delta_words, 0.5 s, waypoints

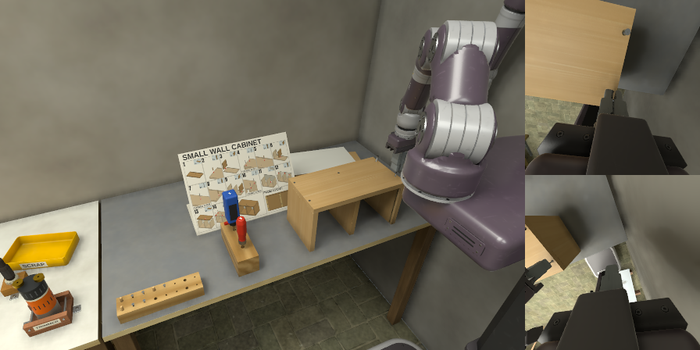R 649 536 977, 0 100 -1, 99 0 17, 0. L 454 628 945, 0 100 0, 93 0 37, 6. Base. Camera 1659, -1 57 82, 100 2 0

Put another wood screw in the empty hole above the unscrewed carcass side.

R right 0 tipaway 0 L right 1 down 10 close 6 B500500500
